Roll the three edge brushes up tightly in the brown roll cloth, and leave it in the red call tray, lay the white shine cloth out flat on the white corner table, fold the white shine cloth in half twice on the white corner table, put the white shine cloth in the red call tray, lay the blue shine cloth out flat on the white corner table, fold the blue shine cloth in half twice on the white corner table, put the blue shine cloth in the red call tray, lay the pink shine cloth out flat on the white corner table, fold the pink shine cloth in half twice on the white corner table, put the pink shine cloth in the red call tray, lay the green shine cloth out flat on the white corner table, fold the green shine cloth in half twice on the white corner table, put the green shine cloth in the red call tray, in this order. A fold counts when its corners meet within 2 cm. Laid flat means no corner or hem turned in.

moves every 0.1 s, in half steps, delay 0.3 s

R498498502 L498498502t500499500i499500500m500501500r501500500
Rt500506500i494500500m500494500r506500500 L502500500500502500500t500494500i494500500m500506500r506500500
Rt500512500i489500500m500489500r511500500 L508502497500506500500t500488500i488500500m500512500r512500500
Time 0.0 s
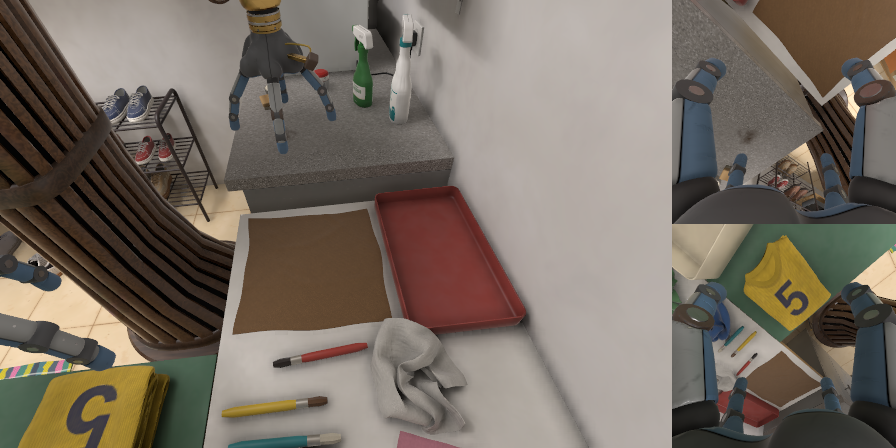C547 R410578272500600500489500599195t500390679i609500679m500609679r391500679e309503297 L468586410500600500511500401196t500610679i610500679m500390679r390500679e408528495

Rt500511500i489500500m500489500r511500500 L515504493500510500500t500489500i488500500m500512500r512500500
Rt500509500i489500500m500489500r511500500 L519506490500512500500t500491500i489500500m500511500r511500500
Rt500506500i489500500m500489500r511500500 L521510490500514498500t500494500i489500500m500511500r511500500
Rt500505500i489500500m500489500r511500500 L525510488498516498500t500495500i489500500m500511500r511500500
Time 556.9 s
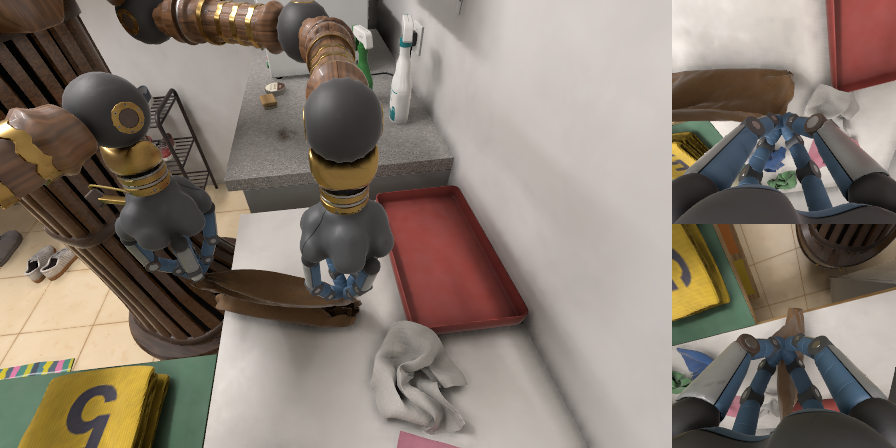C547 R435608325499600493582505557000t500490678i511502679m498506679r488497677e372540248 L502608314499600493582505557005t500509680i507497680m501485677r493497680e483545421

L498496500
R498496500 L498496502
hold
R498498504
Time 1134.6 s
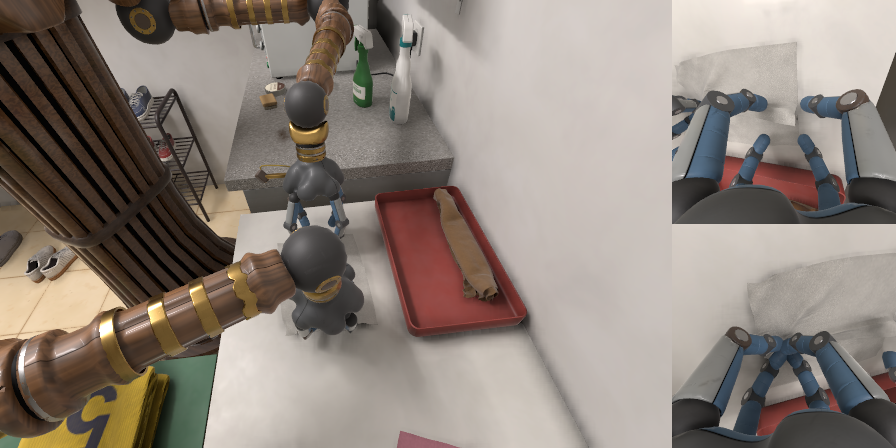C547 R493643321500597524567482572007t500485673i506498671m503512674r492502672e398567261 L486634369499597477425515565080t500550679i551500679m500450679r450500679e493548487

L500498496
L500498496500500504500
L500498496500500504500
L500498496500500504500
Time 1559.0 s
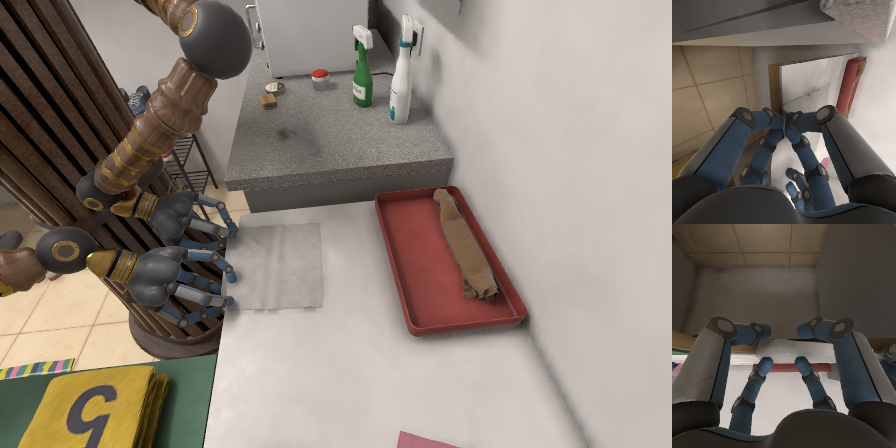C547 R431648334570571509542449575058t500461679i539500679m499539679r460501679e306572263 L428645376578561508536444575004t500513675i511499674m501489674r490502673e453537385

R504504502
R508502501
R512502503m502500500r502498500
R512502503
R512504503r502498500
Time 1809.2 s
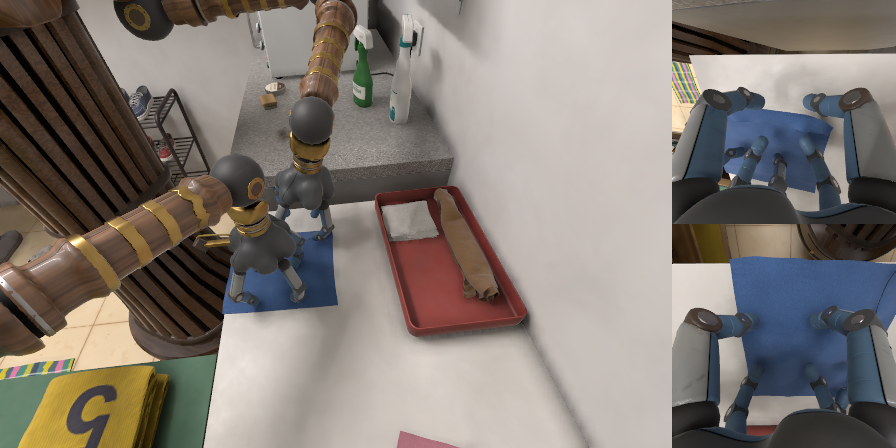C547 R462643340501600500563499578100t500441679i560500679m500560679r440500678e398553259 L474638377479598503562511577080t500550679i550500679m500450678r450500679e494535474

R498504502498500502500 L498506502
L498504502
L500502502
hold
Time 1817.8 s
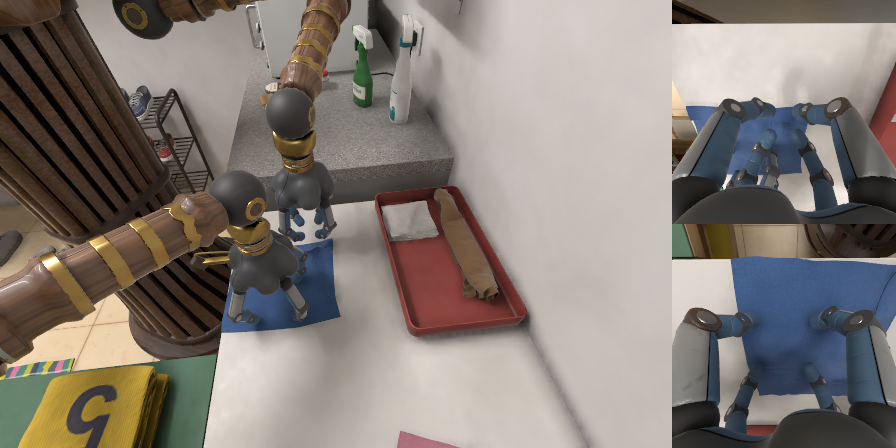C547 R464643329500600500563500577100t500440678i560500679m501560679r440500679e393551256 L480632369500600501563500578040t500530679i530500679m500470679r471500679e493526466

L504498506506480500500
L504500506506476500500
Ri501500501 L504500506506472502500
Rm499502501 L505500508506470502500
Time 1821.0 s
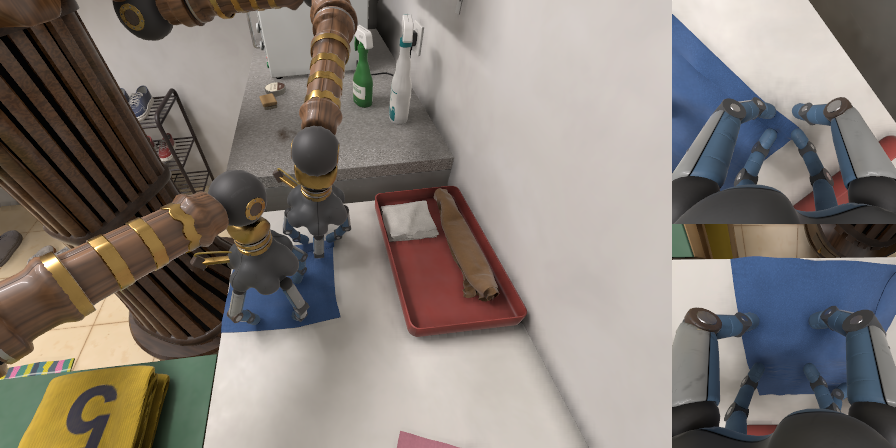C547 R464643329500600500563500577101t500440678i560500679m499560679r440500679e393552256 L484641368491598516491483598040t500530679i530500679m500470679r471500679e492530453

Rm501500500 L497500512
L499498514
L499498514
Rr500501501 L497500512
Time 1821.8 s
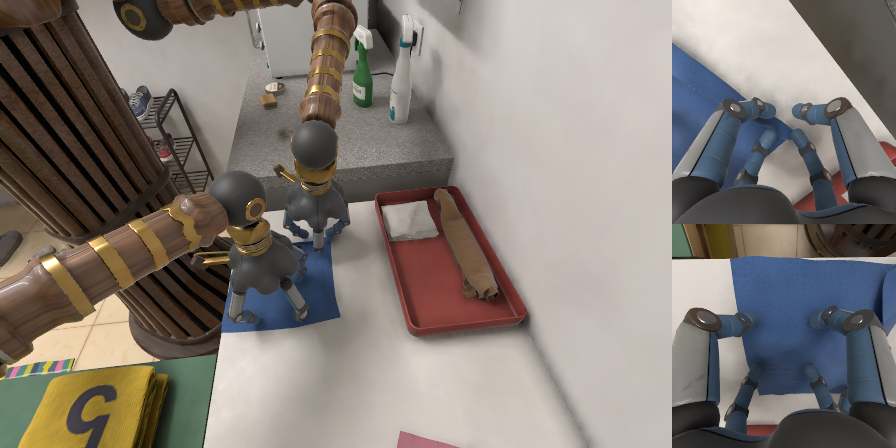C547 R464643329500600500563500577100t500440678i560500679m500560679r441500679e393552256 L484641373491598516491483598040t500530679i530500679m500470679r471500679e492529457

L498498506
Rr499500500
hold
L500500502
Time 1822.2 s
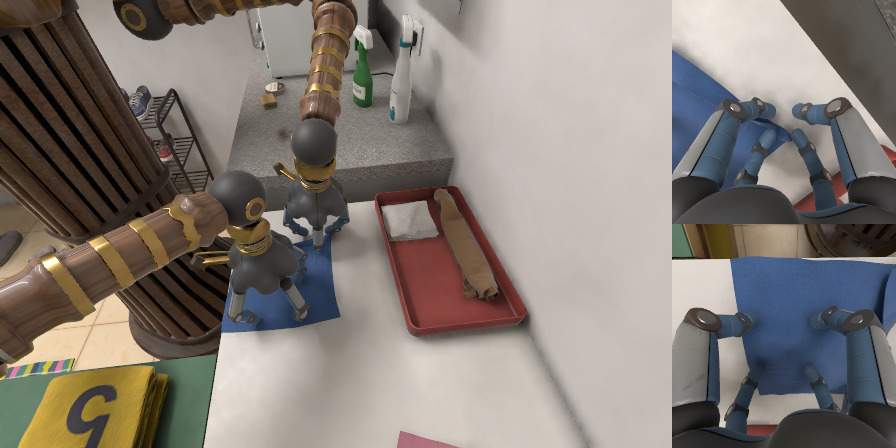C547 R464643329500600500564500577101t500440678i560500679m500560679r441500679e393552256 L483641374491598516491483598040t500530679i530500679m500470679r471500679e492529459

Rm501499501r499501501
hold
hold
hold
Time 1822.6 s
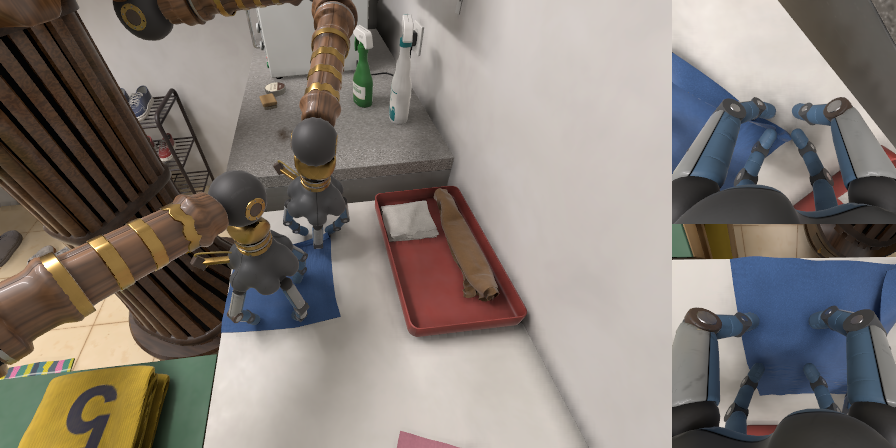C547 R464643329500600500564500577100t500440678i560500679m500560679r440500678e393552256 L484641375491598516491483598040t500530679i530500679m500470679r471500679e492529459

Ri500500501
hold
Rm502499500 Lt500498500i499500500m499502500r501500500
Lt500495500i495500500m500505500r505500500
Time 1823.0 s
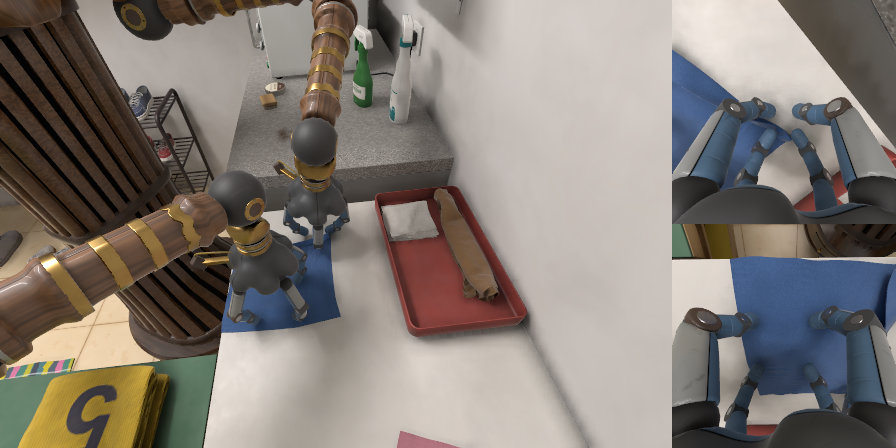C547 R464643329500600500564500577100t500440678i560500679m500560679r441500679e392552256 L484641375491598516491483598040t500530679i530500679m500470679r471500679e492529459

L498500500t500495500
Ri501500500 L498500498t500496500i495500500m500505500r505500500
L500500496500500502500t500497499i495500498m500505498r505500498
L500500496t500499500i499500500m500502500r501500500
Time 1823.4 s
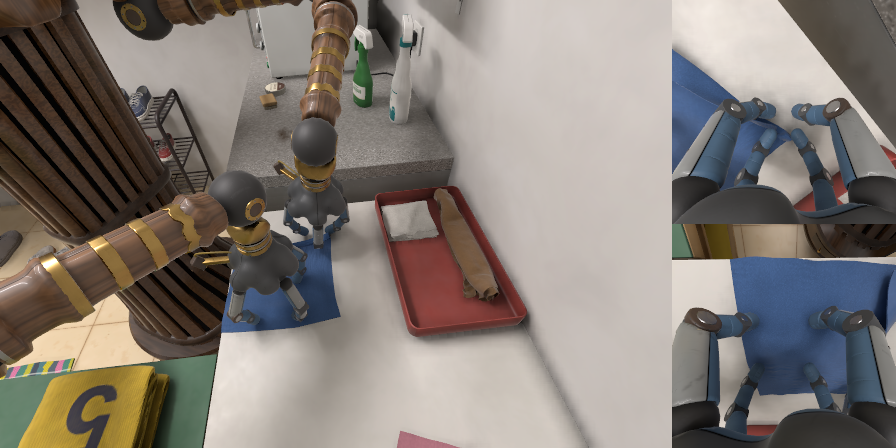C547 R464643329500600500564500577100t500440678i560500679m501560679r440500679e393552256 L484641375491598516491483598035t500527679i528500679m500472679r473500679e492529458

Rm500499500 L498500496t500497499i496500498m500505498r504500498
L498500496t500500501i501500501m500500501r499500501
L498500498t500496501i497500501m500504501r503500501
Rm500500501 L498500498t500496500
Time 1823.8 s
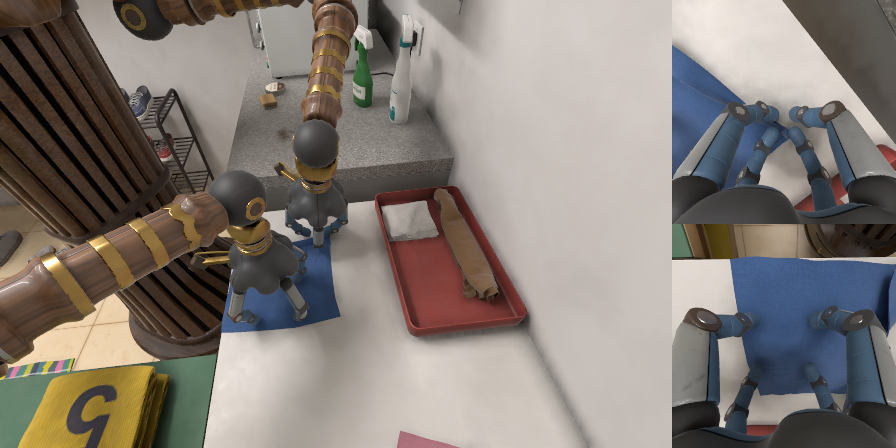C547 R464643329500600500564500577100t500440678i560500679m501560679r440500679e393552256 L483642373490598516491483598028t500523679i523500678m500476679r477500678e492530457

L498500496t500494500i496500500m500505500r504500500
Ri500501500r498501501 L498500496t500498499i496500499m500502499e499502488
Rm499500501 L498500496t500493497i489500495m500511495r511500495e499500490
L498500496t500499500i499500500m500501500r501500500e499504490
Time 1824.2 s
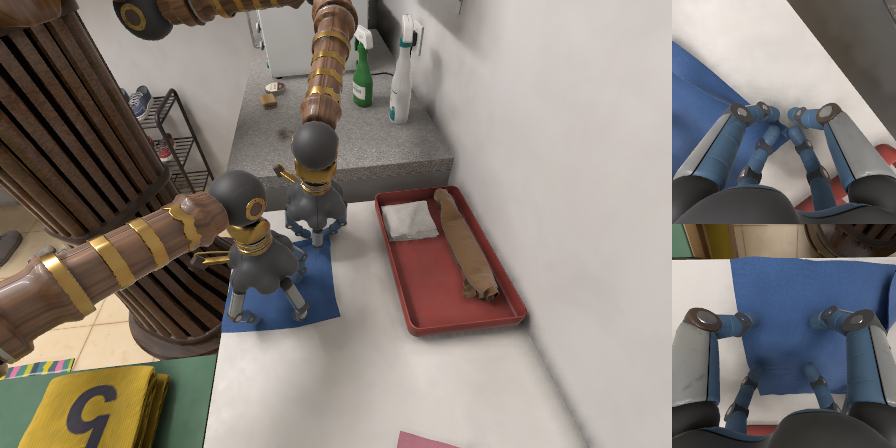C547 R464643329500600500564500577100t500440678i560500679m501559679r440500679e393552256 L483642372490598516491483598019t500519679i521500679m500480679r479500679e492531456

L498500496t500497501i497500501m500503501r503500501e500506494
L500500496t500498502m499501502r501500502e500506494
Lt500496501i497500501m499503501r504500501e499506492
L498498498t500495500i495500500m499504500r505500500
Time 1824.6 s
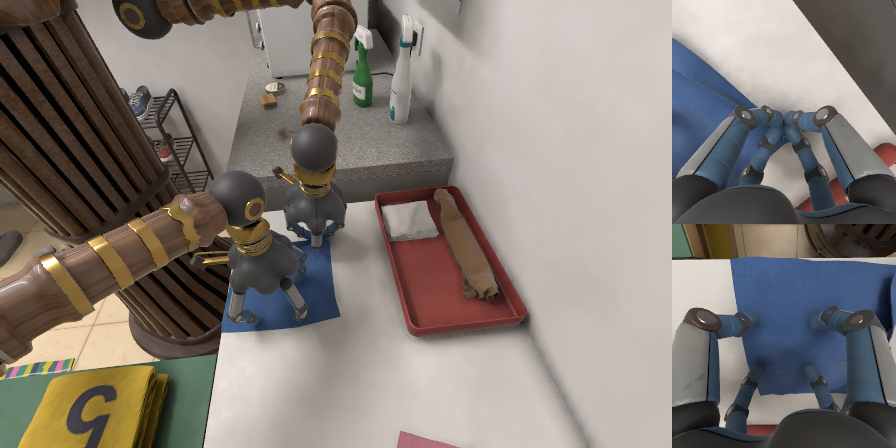C547 R464643329501600500563500577100t500440678i559500679m500560679r440500679e392552256 L483642371490598516491483598010t500515678i515500677m501486677r485500677e492530455

Lt500494499i495500500m499505500r506499499
Ri501500501 L500498500t500493499i494500500m499506500r508499499
L500498502t500493499i493500499m499507500r508499499
Lt500492499i491500500m499503498r511499499
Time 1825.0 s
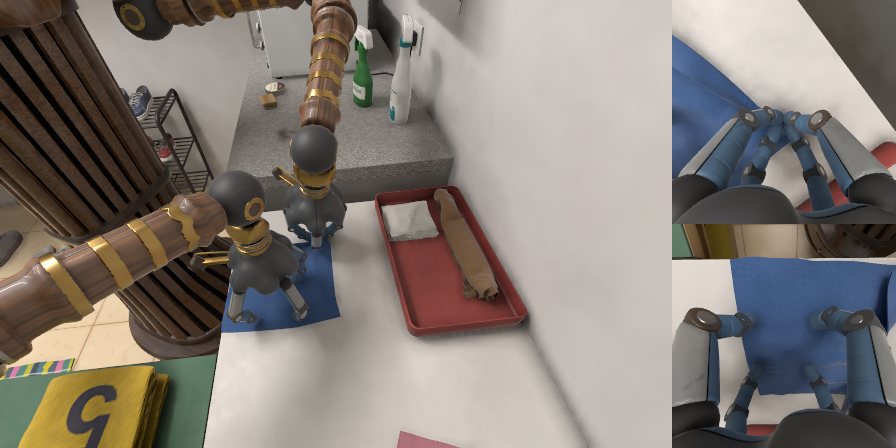C547 R464643329501600500563500577100t500440678i559500679m500559679r440500679e392552256 L483642370490598516491483598005t500511680i514500680m501487680r486501680e492530454

Rm499501500 Lt500491499i489500499r512499498
Lt500490497i487500496m499511496r513499495
Lt500485491i481500487m498521492r521499489
Lt500477486i470501480m498533485r533500481
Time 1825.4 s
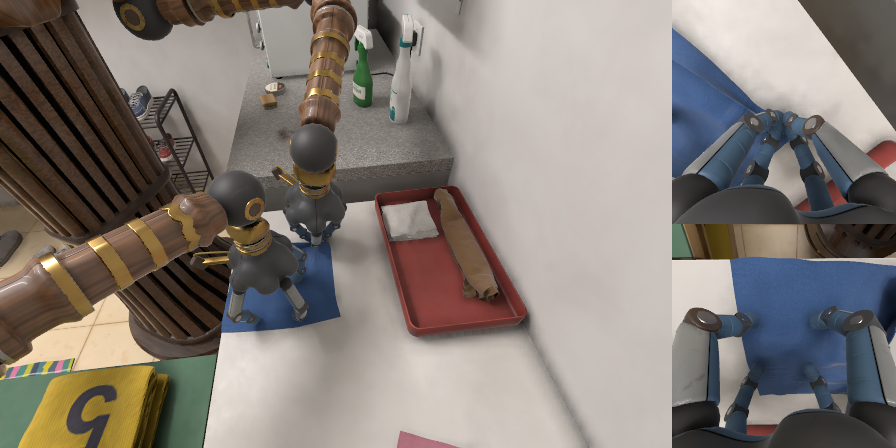C547 R464643329500600500563500577100t500440678i559500679m500559679r440500679e393552256 L483641370490598516491483598003t500510683i512500683m502488682r487501684e492530454

Ri502500500 Lt500471482i462501473m499540476r542499473
Lt500471483i462500475m499540475
hold
Rr499500501
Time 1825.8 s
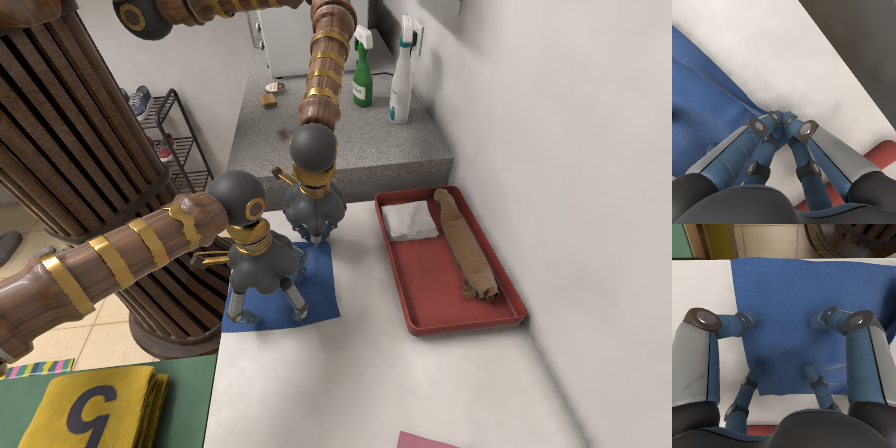C547 R464643329500600500563500577100t500440678i559500679m500560679r440500679e393552256 L483641370490598516491483598000t500509682i511500683m501491683r488502684e492530454

hold
Ri502499501
hold
hold
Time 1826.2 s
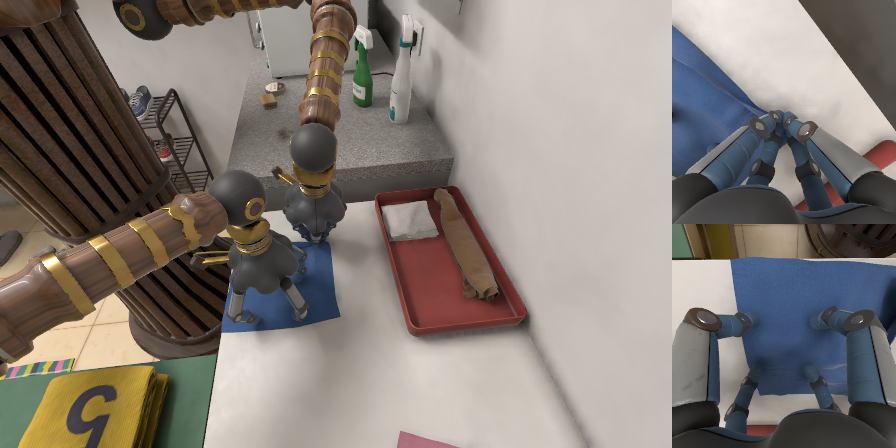C547 R464643329500600500563500577100t500440678i560500679m500560679r440500679e393552256 L483641370490598516491483598000t500508683i511501683m501491683r488502684e492530454

hold
hold
hold
hold
Rm499501501
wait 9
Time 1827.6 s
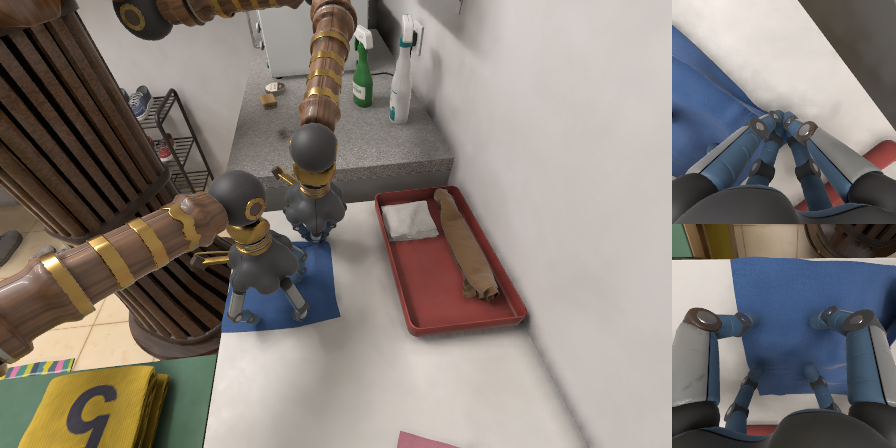C547 R464643329500600500563500577100t500440678i560500679m500560679r440500679e393552256 L483641370490598516491483598000t500508683i511501683m501491683r488502684e492530454

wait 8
Rm498501501
hold
Rr499501500
hold
Ri502499500
hold
Rm499502501r499501501
hold
hold
Ri501500501
hold
hold
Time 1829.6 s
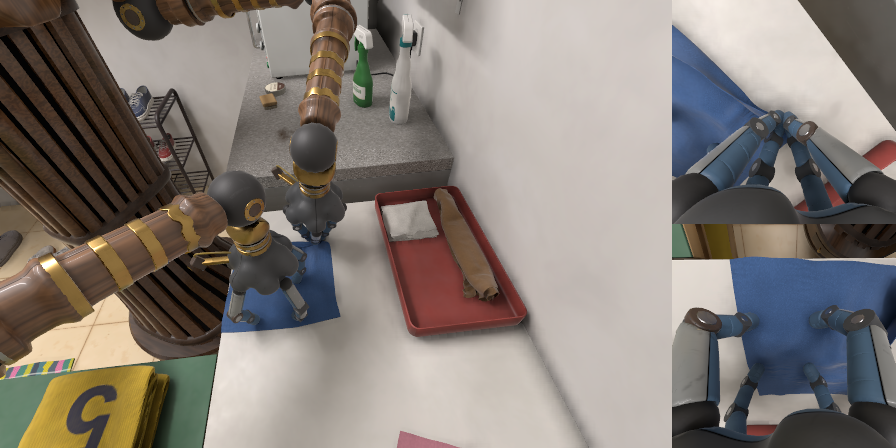C547 R464643329500600500563500577100t500440678i560500679m500560679r440500679e392552256 L483641370490598516491483598000t500508683i511501683m501491683r488502684e492530454

Ri501500500
Rm499502500
hold
Ri501501500
hold
hold
hold
Ri500500501r500500501
hold
Rm499501501
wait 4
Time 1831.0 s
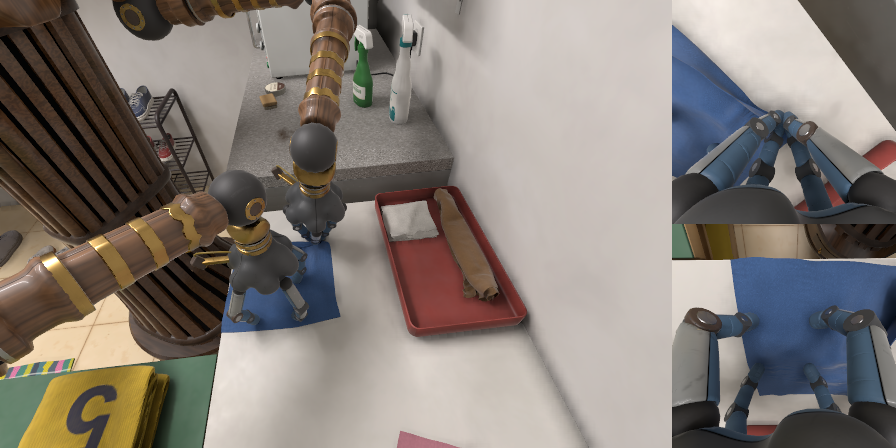C547 R464643329500600500563500577100t500440678i560500679m500560679r440500679e393552256 L483641370490598516491483598000t500508683i511501683m501491683r488502684e492530454

Ri500501500
Ri499501500
hold
hold
hold
hold
Rm500501501
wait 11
Ri499500500
hold
hold
hold
L498500504498500498500
L498498504496500496500
L498496504496500494500r542498473
L498494506494500494500
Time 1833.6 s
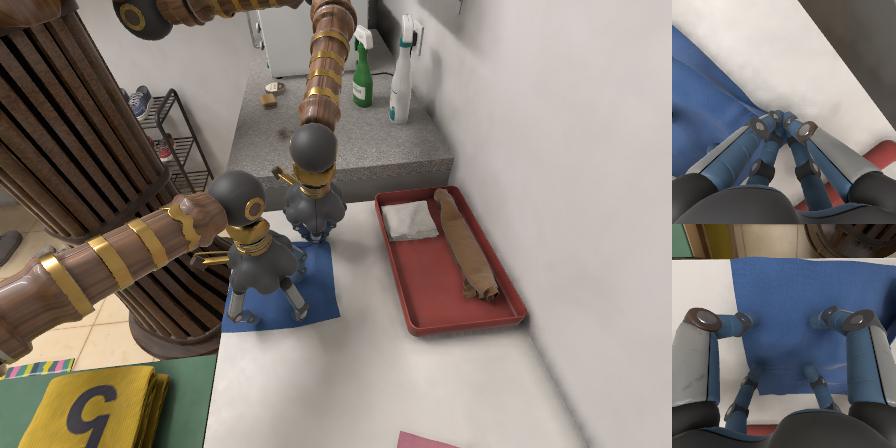C547 R464643329500600500563500577100t500440678i560500679m500560679r440500679e393552256 L483641370491598516491483598000t500508683i511501683m501491683r488502684e492530455

L498492506492500495500
L498492506492500495500
L499494508492500495500
L498494506490500497500
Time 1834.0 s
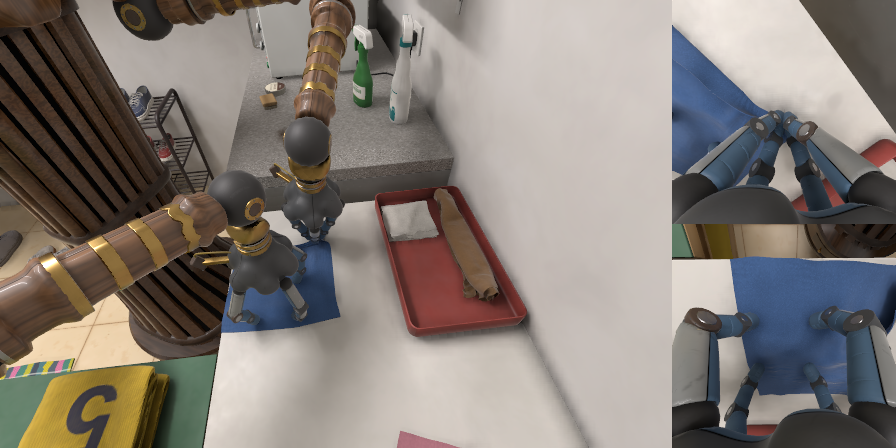C547 R464643329500600500563500577100t500440678i560500679m500560679r440500679e392552256 L483640371495599511490489599000t500508683i511500683m501491683r488502684e492528458

L500496506488500499500
L499496508488500499500e503500532
L499498510488498499500e501496534
Rm499502500 L499498510486498499500
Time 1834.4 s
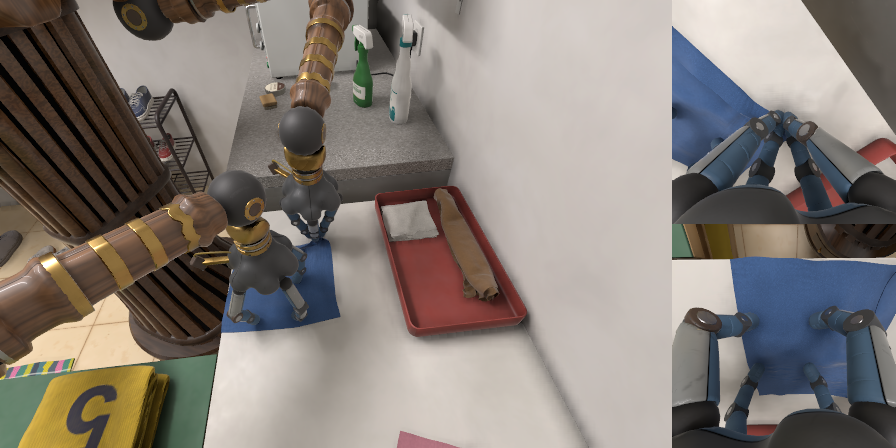C547 R464643329501600500563500577100t500440678i560500679m500560679r440500679e392552256 L483639371497600504490496599000t500508683i511500683m501491683r488502684e493526464

Rr499501500 L501498508484500501500
L501496510482500501500
L499498512482500499500
Ri500500501 L501498510482500499500
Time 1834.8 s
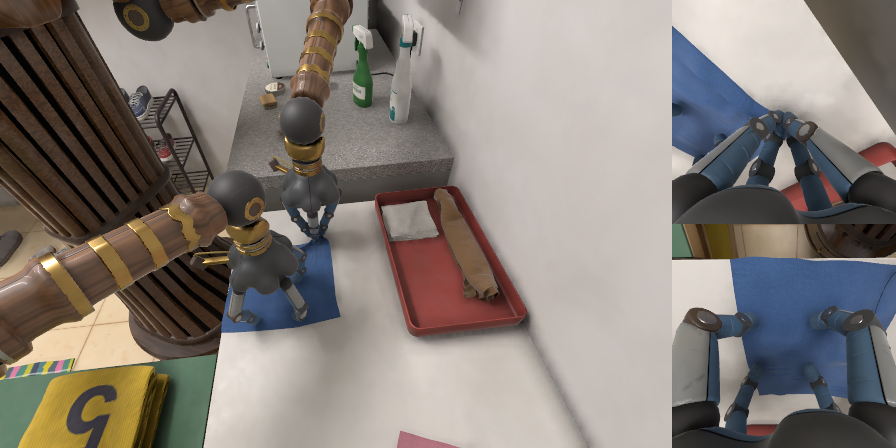C547 R464643329500600500563500577100t500440678i559500679m500560679r440500679e393552256 L483638373498600493489507599000t500508683i511500683m501491683r488502684e493526473

L501498508482500501500
Rm500501501 L499498508484500501500
Rr500500501 L501498508486500499500e497512534
L501500508488500499500e496510530
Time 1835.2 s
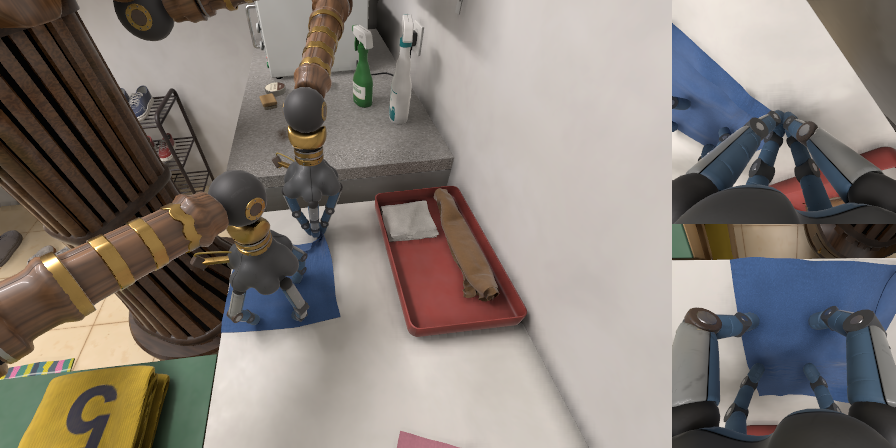C547 R464643329500600500563500577100t500440678i559500679m500560678r440500678e393552256 L483638374498598480489520597000t500508683i511500683m501491683r488502684e492529484

L498500506490500501500e496508528
L498498504492500501500e497510518
hold
Rr500501501
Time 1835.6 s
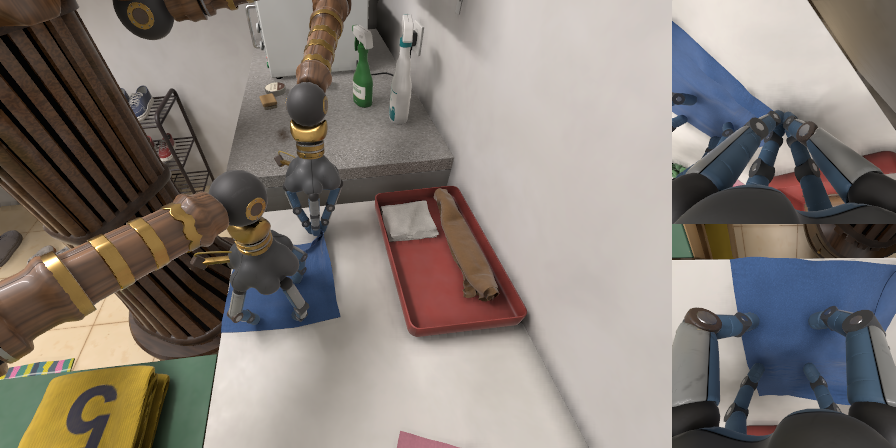C547 R464643329500600500563500577100t500440678i559500679m500560679r440500679e393552256 L483638375498596471489528595000t500508683i511500683m501491683r488502684e491530491

hold
Ri501500500m500502501
hold
hold
hold
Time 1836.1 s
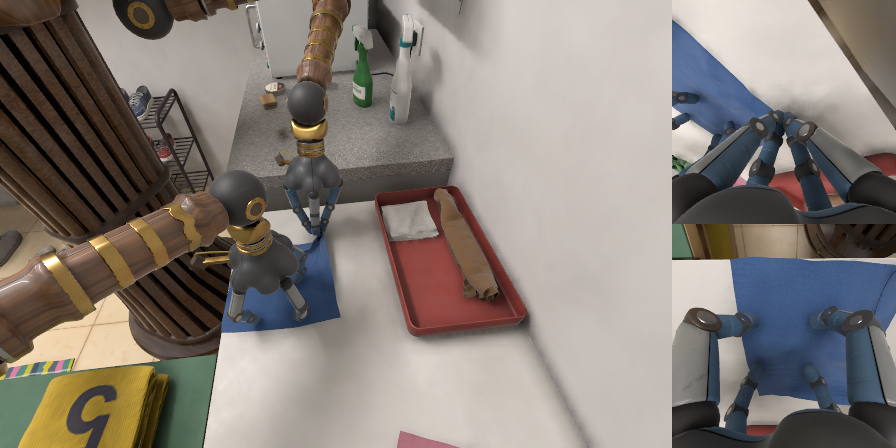C547 R464643329500600500563500577100t500440678i560500679m500560679r440500679e393551256 L483638375498595470489530595000t500508683i511500683m501491683r488502684e491531493

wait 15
Li461500474
hold
Rm499502501
Rr499501501
hold
hold
hold
hold
hold
hold
hold
hold
hold
hold
Ri501500500
hold
hold
hold
hold
hold
hold
hold
hold
hold
hold
Ri501500501
Rr499501500
Rm499503501
hold
hold
hold
hold
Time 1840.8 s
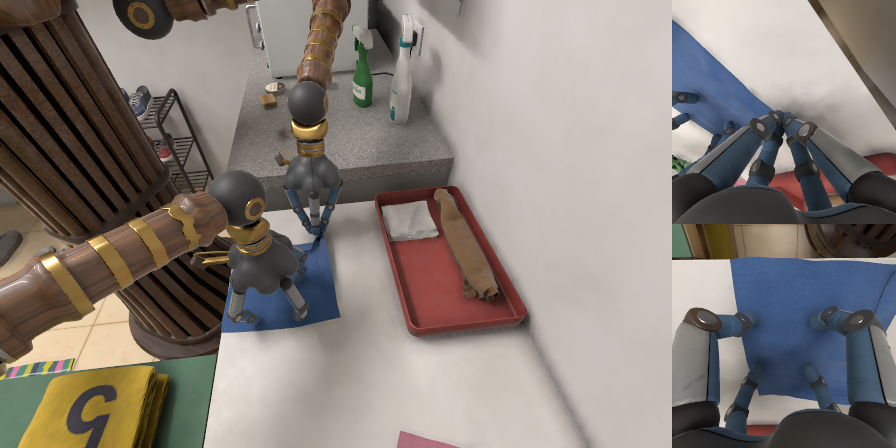C547 R464643329500600500563500577100t500440678i560500679m500560679r440500679e393552256 L483638375498595470489530595000t500508683i511500683m502491683r488502684e491531493

hold
hold
hold
Rr500501501
hold
Ri502500500
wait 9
Rr499501501
hold
hold
hold
hold
hold
hold
hold
hold
Ri501501501
hold
hold
Ri501500501
hold
hold
hold
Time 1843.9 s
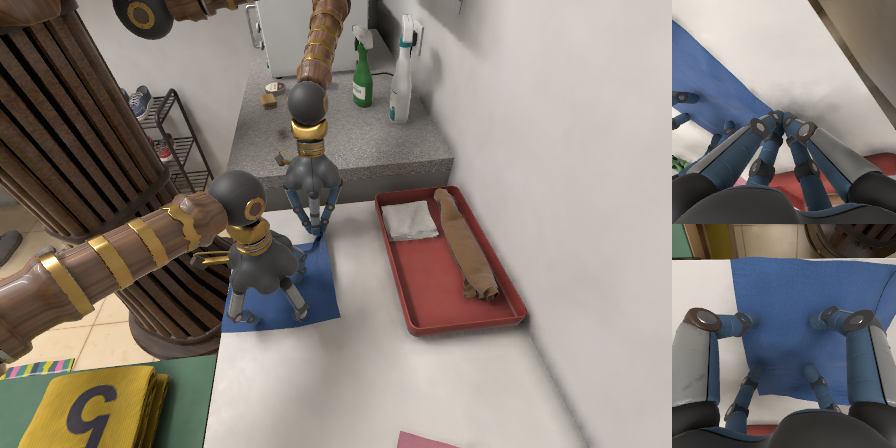C547 R464643329500600500563500577100t500440678i560500679m500560679r440500679e393552256 L483638375498595470489530595000t500508683i511500683m502491683r488502684e491531493

hold
Rm499502500
Ri501500500
hold
hold
Rm500502501
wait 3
Rm500501501
hold
hold
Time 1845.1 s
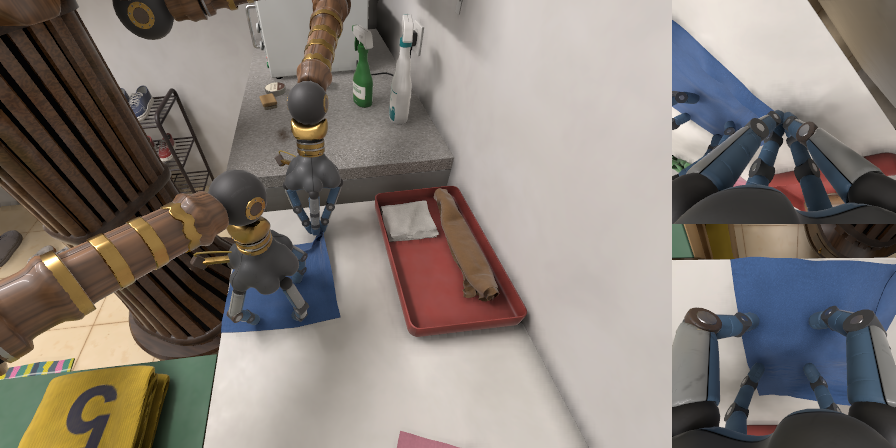C547 R464643329500600500563500577100t500440678i560500679m500560679r440500679e393551256 L483638375498595470489530595000t500508682i511500683m502491683r488502684e491531493

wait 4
L502500500504500500500
L506502498508500499500
L510504495510500499500
L514504495514500499500
L514504495516500499500
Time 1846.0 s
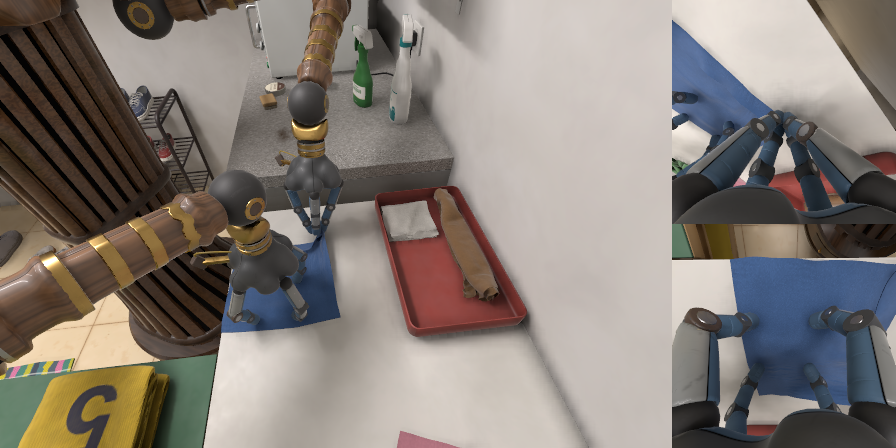C547 R464643329500600500564500577100t500440678i560500679m500560679r440500679e393552256 L484638375498596472489527596000t500508682i511500683m502491683r488501684e491530490

L513504493516500499500
L511504493514500499500
L512504495514500499500
L508502497510500499500
